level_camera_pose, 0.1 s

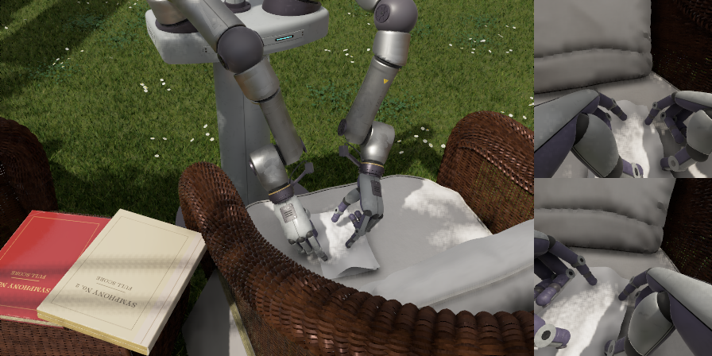R 117 911 871, 46 88 9, 10 5 -99, 38, tips 15 9 136, 26 93 138, 5 35 97, -11 30 86. L 186 880 894, -52 84 -15, -35 -6 93, 44, tips 16 -7 137, 27 -99 139, 6 -36 97, -11 -30 87. Camera 1307, -1 62 78, 100 1 0
R529728468546588509510505401038t500500500i500500500m500500500r500500500 L547720474448584485465494593044t500500500i500500500m500500500r500500500

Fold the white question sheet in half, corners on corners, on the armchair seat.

R529728468546588509510505401037t501500500i500499500r500500499 L547720473447584485465494593044m500500499r500500499
